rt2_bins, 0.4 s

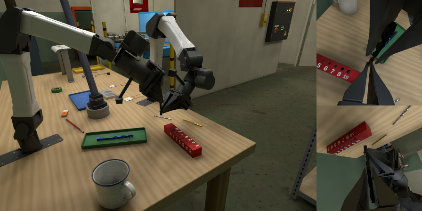R 339 70 965, 44 65 -62, -79 61 7, 15. L 339 84 921, -9 -72 -69, -100 7 6, 7. Camera 789 -381 1230, -65 64 -41, 71 70 -3

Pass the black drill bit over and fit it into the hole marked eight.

0 128 128 128 128 128 127 255 128 128 128 128 128 128 161
